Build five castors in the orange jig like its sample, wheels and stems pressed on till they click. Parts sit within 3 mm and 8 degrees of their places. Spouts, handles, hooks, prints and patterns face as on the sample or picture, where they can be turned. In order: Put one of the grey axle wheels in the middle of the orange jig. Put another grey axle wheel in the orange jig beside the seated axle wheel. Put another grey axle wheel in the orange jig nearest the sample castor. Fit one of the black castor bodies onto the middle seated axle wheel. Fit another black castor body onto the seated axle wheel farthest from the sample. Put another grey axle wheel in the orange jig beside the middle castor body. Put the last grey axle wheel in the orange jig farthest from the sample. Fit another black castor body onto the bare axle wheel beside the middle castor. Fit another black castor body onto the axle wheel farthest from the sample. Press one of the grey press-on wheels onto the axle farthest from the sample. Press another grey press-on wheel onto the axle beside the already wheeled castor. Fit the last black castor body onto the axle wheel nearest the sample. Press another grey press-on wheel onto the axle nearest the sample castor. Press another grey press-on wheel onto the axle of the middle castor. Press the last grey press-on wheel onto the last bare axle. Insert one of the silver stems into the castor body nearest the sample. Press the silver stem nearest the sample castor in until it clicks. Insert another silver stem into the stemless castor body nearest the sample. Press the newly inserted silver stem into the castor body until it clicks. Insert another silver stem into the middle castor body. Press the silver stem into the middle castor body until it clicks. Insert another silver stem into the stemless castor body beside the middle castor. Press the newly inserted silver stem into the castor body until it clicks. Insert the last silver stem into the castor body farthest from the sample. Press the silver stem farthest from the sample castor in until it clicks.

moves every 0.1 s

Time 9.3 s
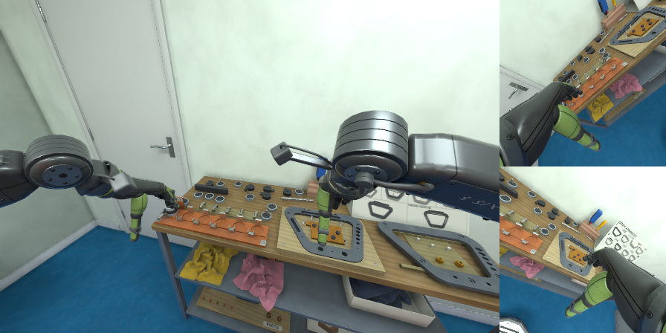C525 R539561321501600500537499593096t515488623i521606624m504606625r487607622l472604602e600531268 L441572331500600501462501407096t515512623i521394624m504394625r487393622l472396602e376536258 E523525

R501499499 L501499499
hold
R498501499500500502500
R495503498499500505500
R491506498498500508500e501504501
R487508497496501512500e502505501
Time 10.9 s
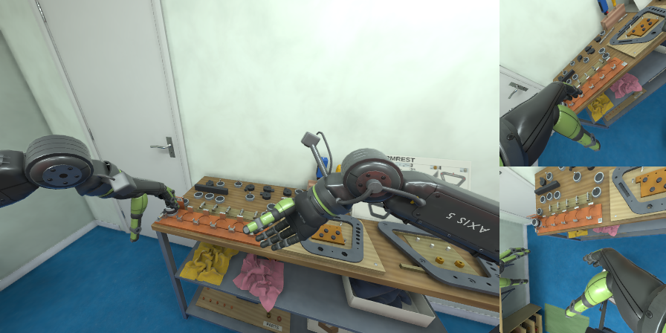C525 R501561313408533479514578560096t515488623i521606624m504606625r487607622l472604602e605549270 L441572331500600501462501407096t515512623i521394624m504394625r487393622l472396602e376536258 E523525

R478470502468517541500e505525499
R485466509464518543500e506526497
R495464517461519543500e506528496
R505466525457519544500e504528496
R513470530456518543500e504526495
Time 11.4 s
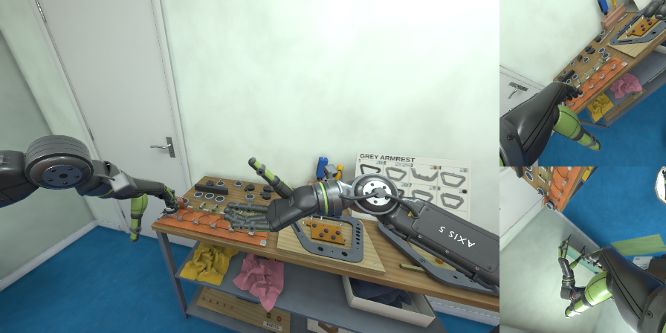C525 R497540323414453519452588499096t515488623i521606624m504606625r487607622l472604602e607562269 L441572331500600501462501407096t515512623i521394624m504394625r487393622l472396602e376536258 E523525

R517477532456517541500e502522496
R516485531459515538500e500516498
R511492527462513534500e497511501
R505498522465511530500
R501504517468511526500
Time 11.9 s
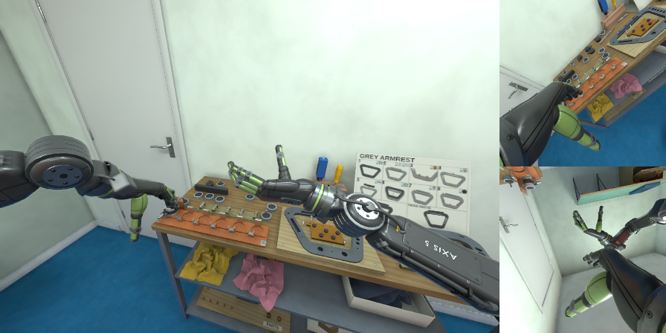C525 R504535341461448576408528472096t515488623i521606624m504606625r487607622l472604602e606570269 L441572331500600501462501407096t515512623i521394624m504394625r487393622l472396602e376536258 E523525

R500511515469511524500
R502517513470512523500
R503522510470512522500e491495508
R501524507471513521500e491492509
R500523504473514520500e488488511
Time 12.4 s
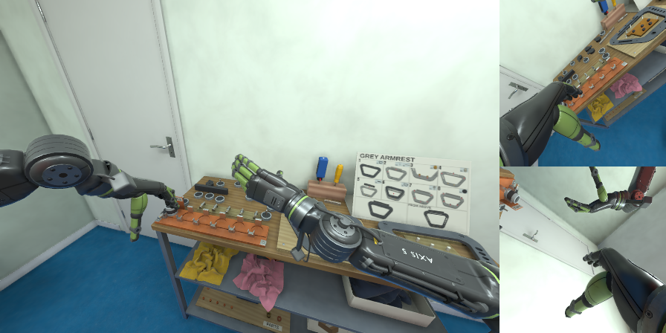C525 R505547348495490599403477493096t515488623i521606624m504606625r487607622l472604602e602567272 L441571331500600501462501407096t515512623i521394624m504394625r487393622l472396602e376536258 E523525

R502519502474515520500e485488512
R510515503472517521500e488484510
R522510505471520523500e492483507
R532506504471521525500e497487503
R537504501473521524500e501489499 Le500498499
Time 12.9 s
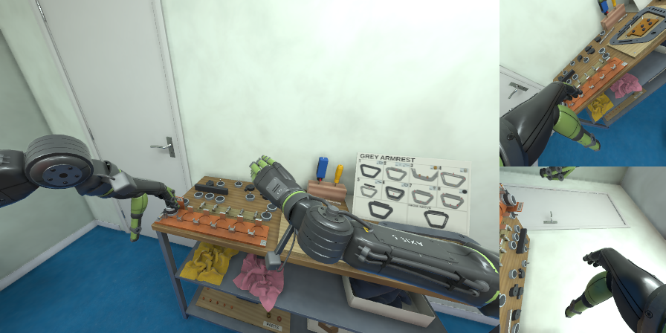C525 R516556350520545587426448543096t515488623i521606624m504606625r487607622l472604602e598560276 L442572331500600501462501407096t515512623i521394624m504394625r487393622l472396602e377536258 E523525

R536505497474520522500e504490497
R532505492475519521500e502491498
R527504487476517519500e504492497
R523503483478515517500e503491497
R520504480479514515500e503492497
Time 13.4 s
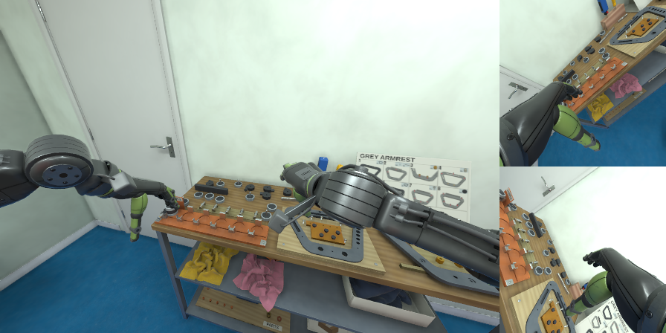C525 R531561343518584551465457583096t515488623i521606624m504606625r487607622l472604602e600555274 L441572331500600501462501407096t515512623i521394624m504394625r487393622l472396602e376536258 E523525

R517502479480513513500
R514501477481511511500
R511500477483509510500
R510499477485508508500
R509498478487507506500
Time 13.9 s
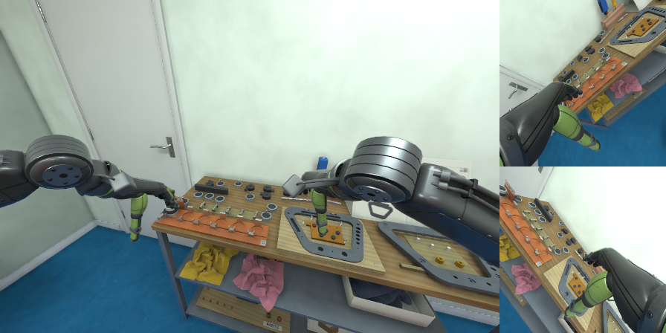C525 R536562332508597521486480597096t515488623i521606624m504606625r487607622l472604602e602553273 L441572331500600501462501407096t515512623i521394624m504394625r487393622l472396602e376536258 E523525

R507497480488506505500
R506497483490505505500e501493498
R505497485491504504500
R504497487493503502500
R503498490495502501500
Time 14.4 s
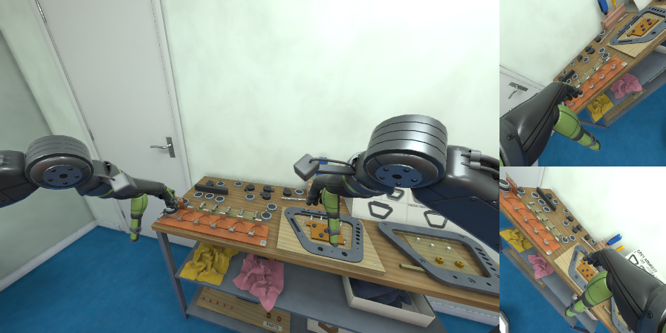C525 R539562322501600503496497600096t515488623i521606624m504606625r487607622l472604602e603551272 L441572331500600501462501407096t515512623i521394624m504394625r487393622l472396602e376536258 E523525

R502498494497501501500
hold
R501499498
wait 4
R501499499
R501498498
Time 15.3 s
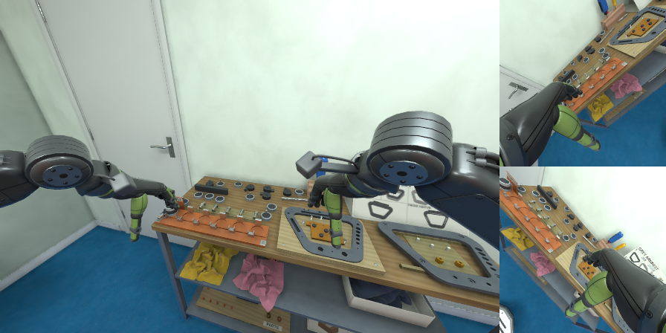C525 R539561321500600500497500600096t515488623i521606624m504606625r487607622l472604602e603550271 L441572331500600501462501407096t515512623i521394624m504394625r487393622l472396602e376536258 E523525

hold
hold
hold
B501502501
B505506505
B510513511
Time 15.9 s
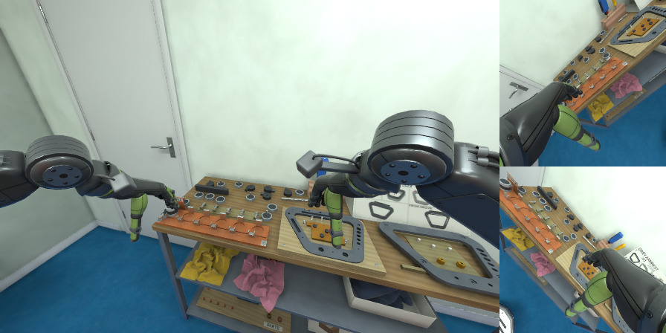C525 R539561321500600500497500600096t515488623i521606624m504606625r487607622l472604602e603550272 L441572331500600501462501407096t515512623i521394624m504394625r487393622l472396602e376536258 E523525

B516522517
R499501503 B521529523
B526535528
B530541532
B533546535
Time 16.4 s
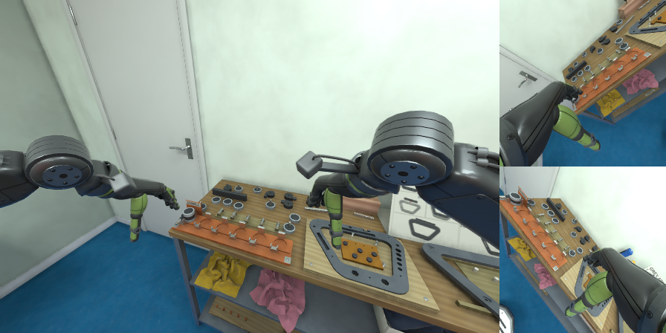C525 R539561321500600500497500600096t515488623i521606624m504606625r487607622l472604602e603550272 L441572331500600501462501407096t515512623i521394624m504394625r487393622l472396602e376536258 E523525

B535550539
B537553542
B539556544
B540557545
B540557545
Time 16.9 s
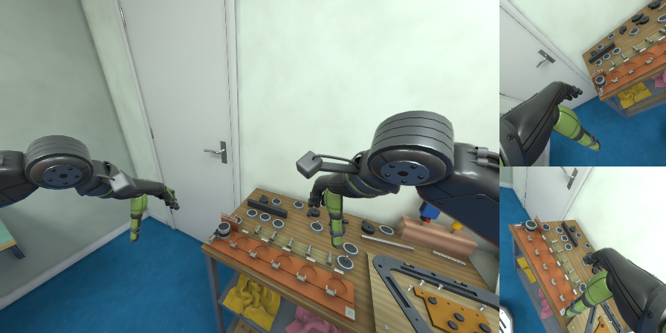C525 R539561321500600500497500600096t515488623i521606624m504606625r487607622l472604602e603550271 L441572331500600501462501407096t515512623i521394624m504394625r487393622l472396602e376536258 E523525

B539556544
B539555543
R501498497 B537552541
B534548538
B532545535
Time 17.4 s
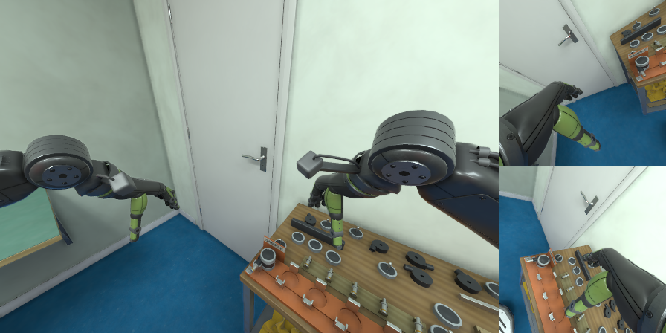C525 R539561320500600500497500600096t515488623i521606624m504606625r487607622l472604602e604550270 L441572331500600501462501407096t515512623i521394624m504394625r487393622l472396602e376536257 E523525

B528539531
L501498498 B523532526
B519526521
B514519515
B509512510
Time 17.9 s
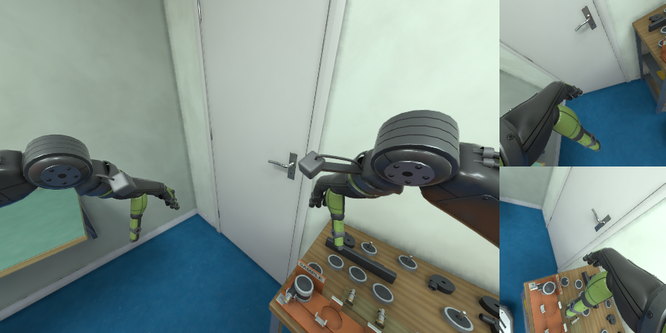C525 R540561320500600500497500600096t515488623i521606624m504606625r487607622l472604602e605550270 L442572330500600501462501407096t515512623i521394624m504394625r487393622l472396602e377535257 E523525

hold
hold
hold
hold
hold
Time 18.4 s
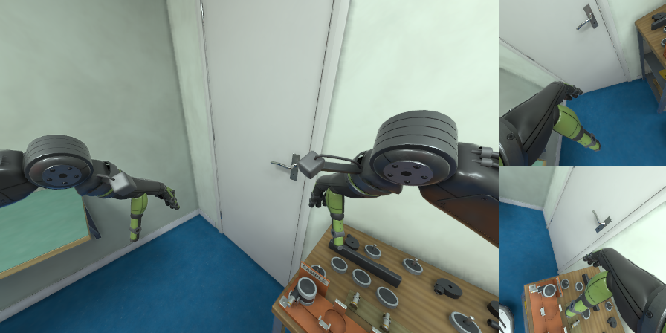C525 R540561321500600500497500600096t515488623i521606624m504606625r487607622l472604602e603550272 L441571331500600501462501407096t515512623i521394624m504394625r487393622l472396602e376536258 E523525

hold
hold
hold
hold
hold
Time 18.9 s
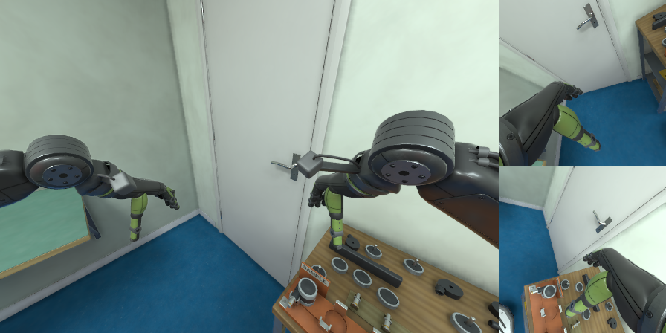C525 R539561321500600500497500600096t515488623i521606624m504606625r487607622l472604602e604550271 L441572331500600501462501407096t515512623i521394624m504394625r487393622l472396602e376536258 E523525

E498501
E483509
E454524
E420541
E390557
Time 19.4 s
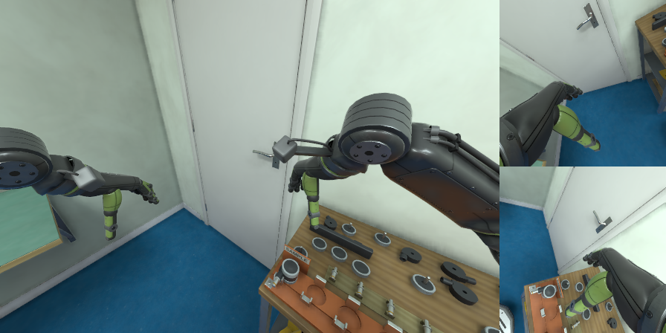C529 R524559326500600500481500598096t515488623i521606624m504606625r487607622l472604602e595549287 L426570321500600501477501403096t515512623i521394624m504394625r487393622l472396602e373534238 E514529

E371567
E366569
E378563
E403550
E439532
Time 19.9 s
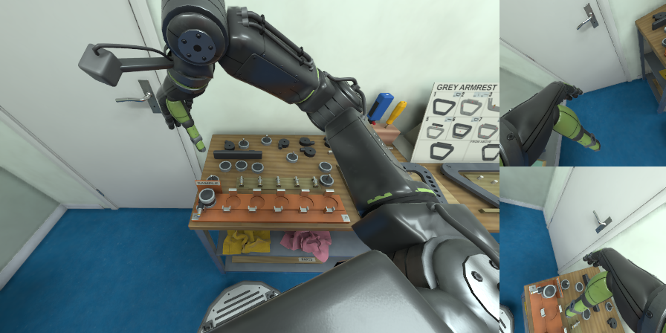C549 R459552324500600500425500567096t515488623i521606624m504606625r487607622l472604602e539541337 L384563260499600500541501409096t515512623i521394624m504394625r487393622l472396602e392527163 E476549

hold
hold
hold
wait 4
Rr500499500
Ri501500500m501500500r500482501l500495503
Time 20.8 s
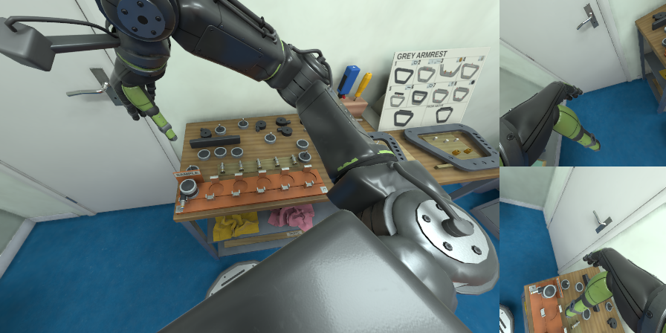C552 R450551320500600500419500558096t515488623i521606624m504606625r487607622l472604602e528540341 L382562249499600500550501414096t515512623i521394624m504394625r487393622l472396602e400526152 E470552

Ri502500500r501452490l503467506
Ri502500500m502500500r502438461l507440489
Rr502456449l507443460
Rl502470455
Rr501498481l500496471
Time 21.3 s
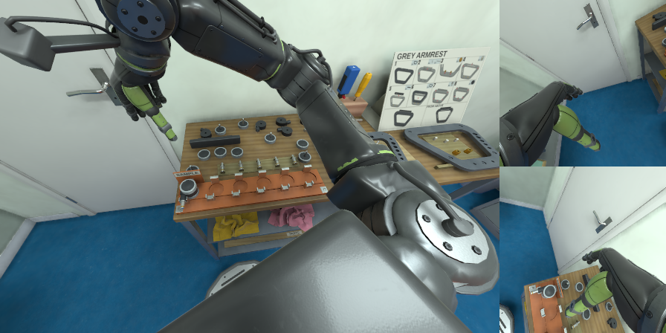C552 R450551320500600500419500558096t515488623i523606624m506606625r490541574l478537572e528540341 L382562249499600500550501414096t515512623i521394624m504394625r487393622l472396602e400526152 E470552

Rl501501489
R502499501t500504501i501494501m500495500r500500495l501500495
R505500508500502500500t500512501i501485501m500488500e508495501 L502499501500501500500
R510502518500505500500i500486501m500488500e517492502 L504499502501502500500
R515509529500510500500t500513500i500489500m500488500e524499504 L506499503501504500500
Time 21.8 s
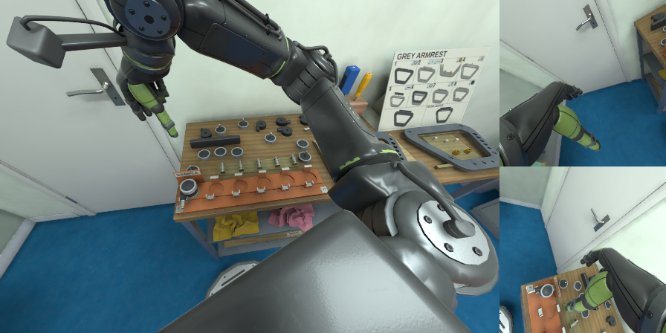C552 R451552324500600500421500561082t515498624i524592626m506596625r490540566l479539560e532539342 L382562249500600501549501413096t515512623i521394624m504394625r487393622l472396602e400526152 E470552

R519518537500514500500t500512500i500491500m500488500 L509499505501506500500
R520525540500516500500t500506500i500496500m500490500 L511499507502508500500
R521528541500517500500t500506500i500496500m500495500 L512500508503509500500
R521529541500517500500t500505500 L514501509503511500500
R521528541501517500500t500516499i499492500m500494499r500500498l500501498 L516502510503512499500
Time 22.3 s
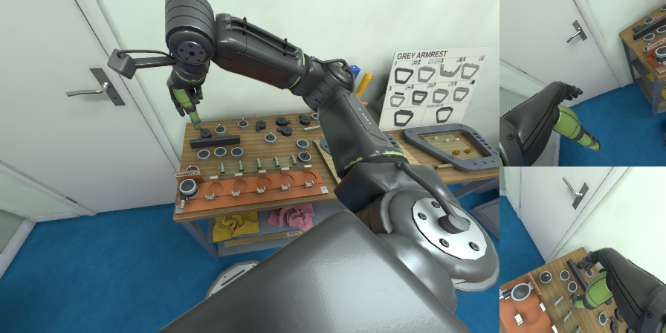C552 R461565345500600499442501581060t515510624i524584626m506584625r490540566l479539559e545547343 L387562253500600505535505407096t515512623i521394624m504394625r487393622l472396602e398529153 E470552

R521529541501517500500t500504500i500498500m500497500r501500500l501500500 L518503511504514499500
R520529541500518500500t500497500i500501500m501500500r500500501l500500501 L519504511504515500500
R521530542500518500500 L520505512504515500500
R521529542501517500500m500502500e513512498 L520507513505516499500
R520529541501517500500e512510498 L520508514505516499500
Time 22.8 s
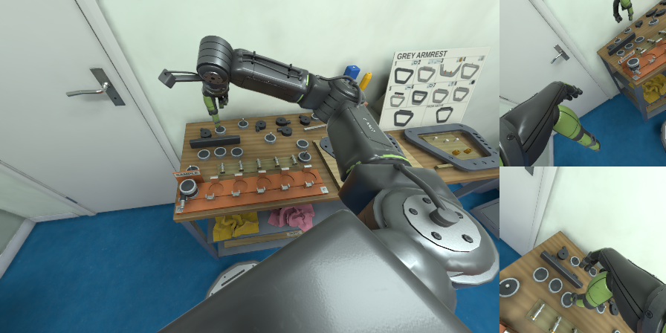C552 R472581368500600499471501596057t515511624i524583626m507583625r490540566l478539560e554555343 L397566260503599512508512401096t515512623i521394624m504394625r487393622l472396602e394534156 E470552

R520529541501517500500e508510498 L521510514505517499500
R520529541501517500500e504511499 L522512514505517499500e487514513
R521527542501518500500e499512499 L521513514505517500500
R521528542500518500500e495514499 L521514513505517500500
R520526542501517501500 L520514513505517499500
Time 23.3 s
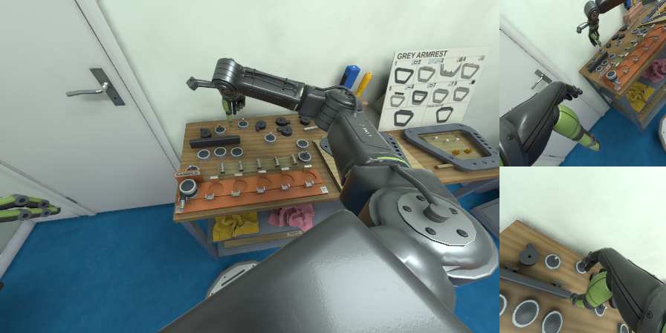C552 R482597391500600499504501600057t515511624i524583626m506583625r490540566l478539560e554561342 L408572268509598519477520405096t515512623i521394624m504394625r487393622l472396602e387540162 E470552

R520525541501516500500 L519516512504516499500
R519522539501516500500 L519516512504515500500
R516516532501513500500 L518515511504514500500
R512510523501509500500 L517515510504513499500
R506503512 L514514509504511499500
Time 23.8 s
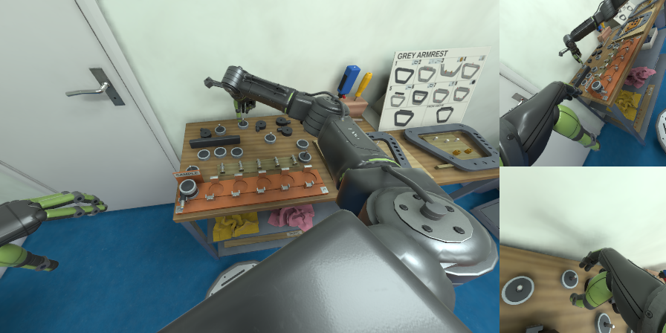C552 R491608410500600500529500596057t515511624i524583626m506583625r490540566l478539560e548564341 L418581274515596522452527416096t515512623i521394624m504394625r487393622l472396602e380548172 E470552

R502500503 L513513508503510500500
L511511506502509500500
R501499499500501500500 L509509505502507500500
L506506504502505500500
L504504502501503500500
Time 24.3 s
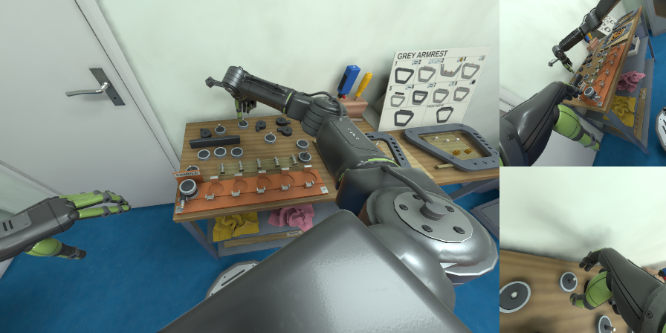C552 R492608411500600500530500595057t515511624i524583626m506583625r490540566l478539560e548564341 L423587278519595524440531426096t515512623i521394624m504394625r487393622l472396602e377554178 E470552

hold
hold
L501499499
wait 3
R500499499 L501498499
R499498499 L502498499
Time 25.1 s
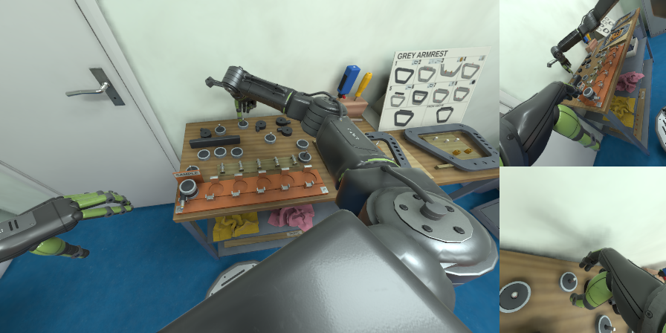C552 R492608411500600500530500595057t515511624i524583626m506583625r490540566l478539560e547564341 L423588278520595524440531426096t515512623i521394624m504394625r487393622l472396602e377555179 E470552

hold
hold
hold
hold
Re497510498
Re494519496
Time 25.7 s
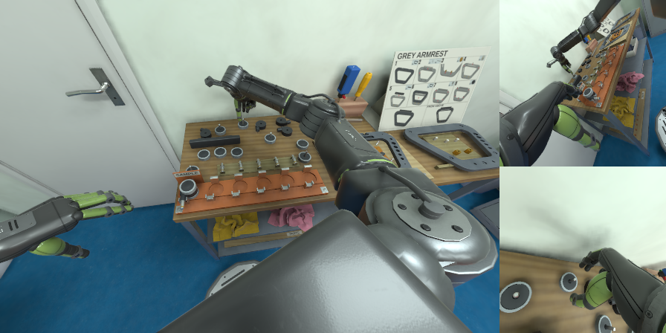C552 R491608411500600500530500595057t515511624i524583626m506583625r490540566l478539560e547566341 L423588278519595524440531426096t515512623i521394624m504394625r487393622l472396602e377555179 E470552

R501499500e493522494
R501498500501500500500e492521494
Re490521493
R501498500e489520492
Re486518493
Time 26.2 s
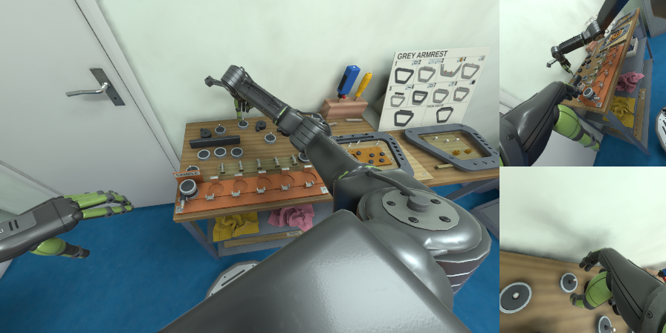C552 R491608411500600500530500595057t515511624i524583626m506583625r490540566l478539560e542577338 L423588278519595524440531426096t515512623i521394624m504394625r487393622l472396602e377555179 E470552

Re486518492
Re485517491
Re484515491
R501498500e482514490
Re481513490
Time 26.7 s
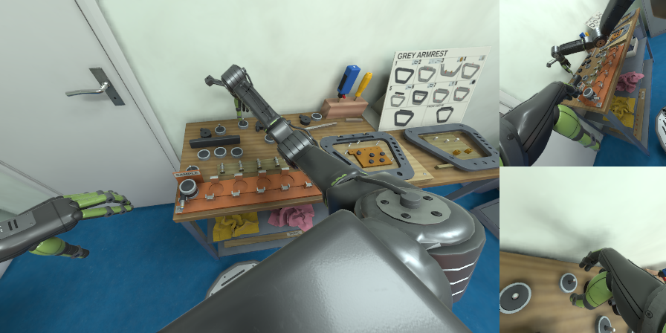C552 R491608411500600500530500595057t515511624i524583626m506583625r490540566l478539560e534585333 L423588278519595524440531426096t515512623i521394624m504394625r487393622l472396602e377555179 E470552

Re483510491
hold
hold
hold
R501505501
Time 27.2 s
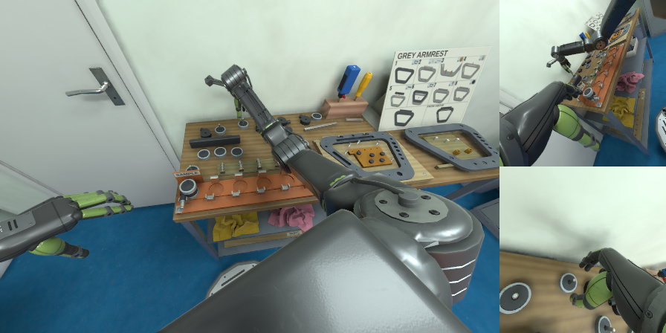C552 R491608411501600500530500595057t515511624i524583626m506583625r490540566l478539560e530588331 L423587278519595524440531426096t515512623i521394624m504394625r487393622l472396602e377555179 E470552

R500513502
R499522502
R499527501
R500524500
R501515500t500507500i500494500m500494500
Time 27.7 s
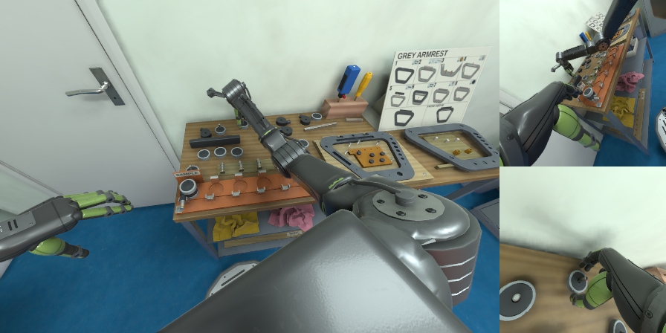C552 R491620412501600500530500595057t515511624i524583626m506583625r490540566l478539560e529591329 L423588278520595524440531426096t515512623i521394624m504394625r487393622l472396602e377555179 E470552

R502507500t500505500i500498500m500498500
Rt501519498i499492499m500492499r500500498l501500498
R501499499t500504500i500495500m500495500r500500499l501500500
Rt500498500i500499500m500500501r500500501
Rt501515497i500492499m500492498r500500499l500500499
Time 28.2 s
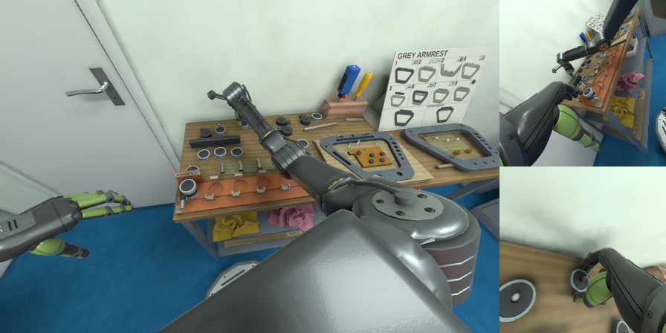C552 R491621412501600500530500595047t515517624i524577626m506578626r490540566l479539560e530592329 L423588278519595524440531426096t515512623i521394624m504394625r487393622l472396602e377555179 E470552

R501499500500500501500t503534490i499485497m500485495r500500497l500500497
Rt504544483i498479495m499479493
R501497499t504542484i498479495r500500497l501500497
R502487497500498500500t504543483i497476494m499477492r500500497
R506477494500495500500l501501498
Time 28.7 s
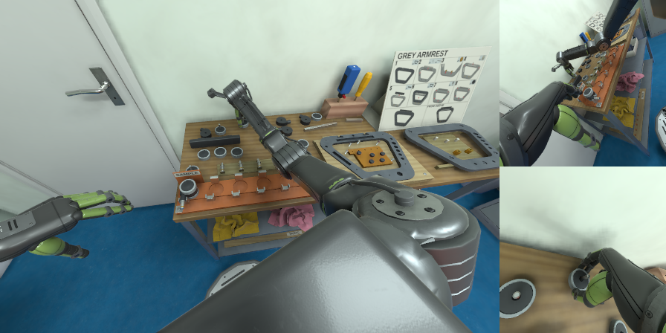C552 R491618411500600500528500596042t516520624i524577625m505577625r490540561l479539555e530592329 L423588278520595524440531426096t515512623i521394624m504394625r487393622l472396602e377555179 E470552

R516474482500487500500t504541484i498477494m500478493r500500497l500501498
R525476468500479500500t503538486i498479495m501481494l500500498
R531479460500475500500t503535488i498481496m501482495r500501497l500500498
R534482456499474500500t502533489i498483496m501484495l500501498
R535485456499473500500t502531491i498484497
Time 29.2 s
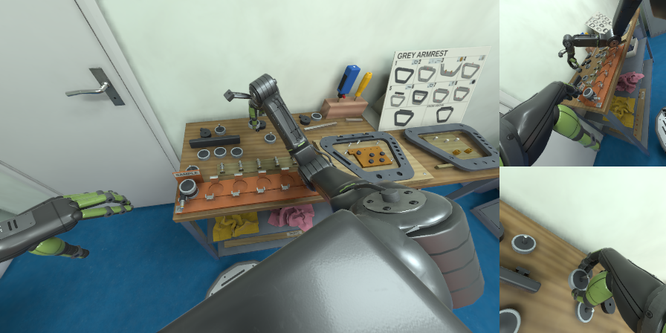C552 R505607394499600501489499599042t515520624i524576625m506577625r490541558l479541552e550601324 L423587278520595524440531426096t515512623i521394624m504394625r487393622l472396602e377555179 E470552

R535487456499473499500t502530491m500485496r500501499l500501499
R501500501499500500500t502529492l500501499
Rr499501499
R501497499i499485497r499501499
hold
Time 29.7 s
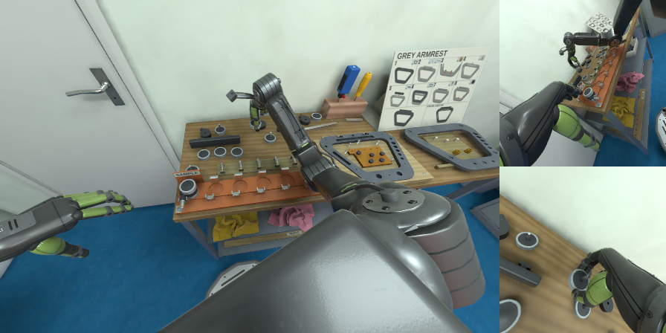C552 R505607394500600501489499599042t515519624i524576625m506577625r490542556l478542551e552601324 L423588279520595524440531426096t515512623i521394624m504394625r487393622l472396602e377555179 E470552

hold
Rt503533490i498483497m500484495r500501499
Re514492504
Rt503534489i498483496m500483495e526484509
R500499499
hold
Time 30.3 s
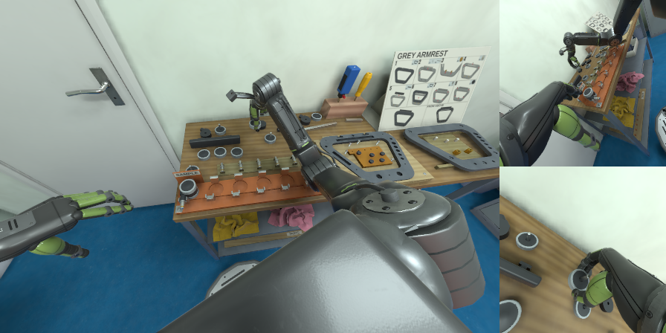C552 R505607394500600501489499599042t515519624i524576625m506577625r490543556l478542551e553601324 L423588279520595524440531426096t515512623i521394624m504394625r487393622l472396602e377555179 E470552

hold
hold
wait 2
R501494499e500495500 L501494499e500495500
R501486499e500486500 L501485499e500487500
R501478500t503533490m499484495e500479500 L501478500e500480500
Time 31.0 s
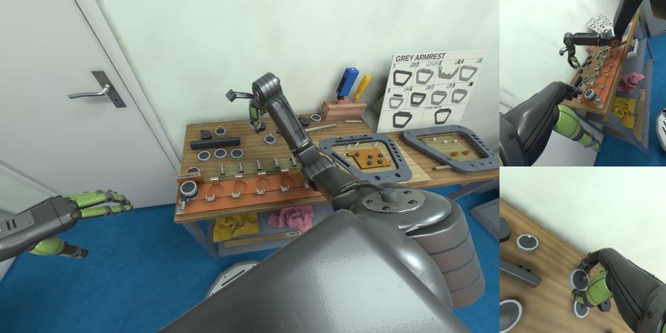C552 R504606394500600501489499599042t515519624i525576625m507577625r490543556l478542551e552602324 L423587278519595524440531426096t515512623i521394624m504394625r487393622l472396602e377556179 E470552

R501477500e500478500 L501478500e500478501
R501482499e500482500 L500482500e500481500
R501490499e500490499 L501490499e500490500
hold
hold
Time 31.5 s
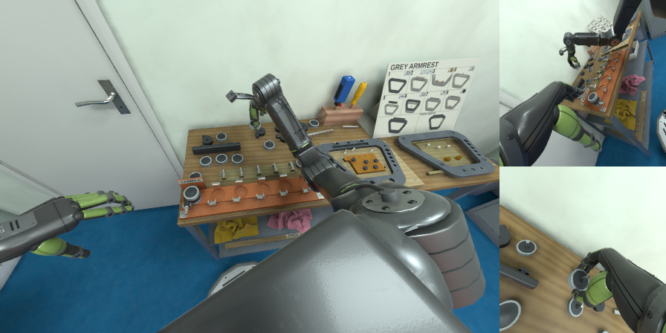C552 R505607394500600500489500599042t515519624i524576625m506577625r490543556l478542551e553601323 L423588278519595524440531426096t515512623i521394624m504394625r487393622l472396602e377555179 E470552

hold
hold
hold
Re509494504
Re521486508
R501499499e526481510
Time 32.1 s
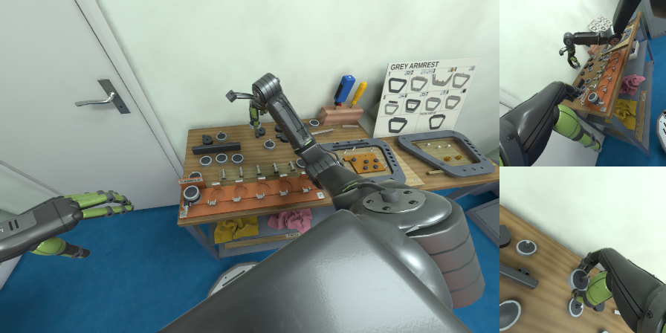C552 R505607394500600501489499599042t515519624i524576625m506577625r490543556l478542551e557598325 L423588279520595524440531426096t515512623i521394624m504394625r487393622l472396602e377555179 E470552

Re526478510
Re524476510
R501499499e522475509 L500499499
Re519474509
R500499499e517474508
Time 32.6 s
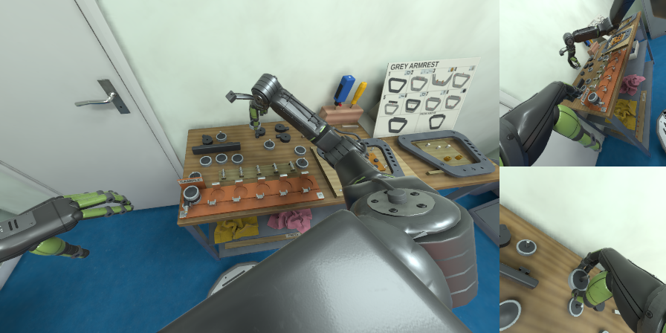C552 R504607394500600501490499599042t515519624i524576625m506577625r490543556l478542551e569585330 L423588278519595524440531426096t515512623i521394624m504394625r487393622l472396602e377555179 E470552

R501500499e515474507
Re512476506
Rt504533489i497483496
hold
hold
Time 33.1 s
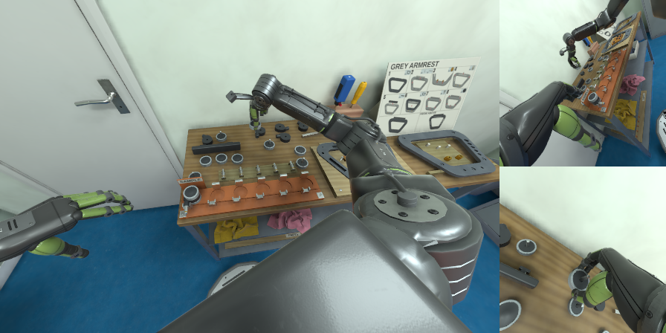C552 R504607394499600501490499599042t516520624i523576625m506577625r490543556l478542551e574576332 L423587278519595524440531426096t515512623i521394624m504394625r487393622l472396602e377555179 E470552

R501494491499495500500t504534489
R503490482499489500500t503535488i498481496m501483495
R504491471500481500500
R505497462500474500500
R506501457499470500500e537487482
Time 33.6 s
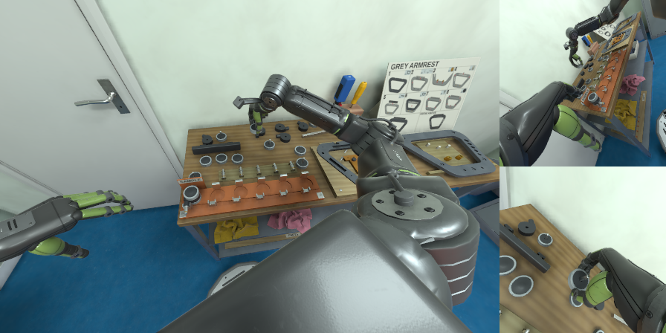C552 R506604383500600501464499593042t517520624i523576625m506577625r490543556l478542551e584574328 L423587278520595524440531426096t515512623i521394624m504394625r487393622l472396602e377555179 E470552

R506504454499468500500e536483481
R505506453499467500500t502534489i498482496
R505508452499466500500
R505508453499467501500
R505509454498467501500t501533489m500484495
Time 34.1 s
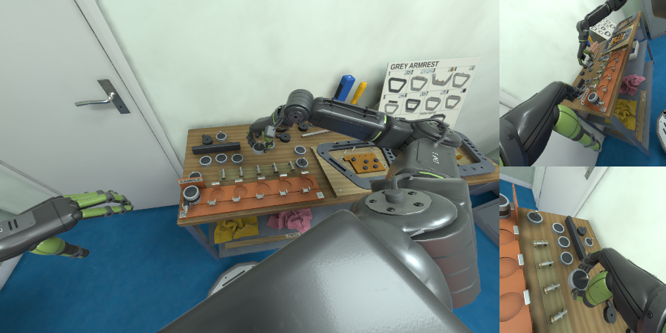C552 R508608358500600501418499557042t517520624i523576625m507577625r490543556l478542551e600565318 L423587279519595524440531426096t515512623i521394624m504394625r487393622l472396602e377555179 E470552

R505509454498467500500
R505510455499467500500
R505510457499468501500t502532490i498483496
R504510461499471501500
R504509468499476500500
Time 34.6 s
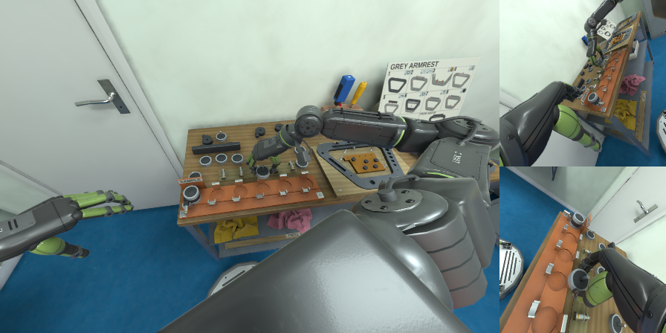C552 R511614336500600500400500502042t516520624i524576625m507577625r490543556l478542551e606560313 L423587279519595524440531426096t515512623i521394624m504394625r487393622l472396602e377555179 E470552

R503508477499482500500
R502505487500490500500
hold
R500499500
hold
